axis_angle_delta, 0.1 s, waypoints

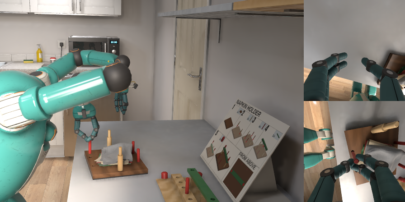R 308 -1 104, 14 4 -99, 99 -2 14, 0, tips 0 -7 144, 12 11 147, -12 -3 142. L 471 290 144, -1 0 -100, 26 -97 -1, 34, tips 0 26 146, 12 -25 147, -12 -25 146. Base. Camera 295 -1336 559, 19 96 -22, 98 -19 3

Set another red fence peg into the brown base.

right position: 0.0 0.0 -0.9; thumb: 0.0 2.2 -1.2; index: 0.0 -3.1 -1.8; middle: 0.0 -1.2 -0.7
left position: 0.0 0.0 0.0; rotation: 0.48 -0.65 -0.59 0.5; gripper: 3.5; thumb: 0.0 0.0 0.0; index: 0.0 0.0 0.0; middle: 0.0 0.0 0.0
base: 0.0 0.0 0.0
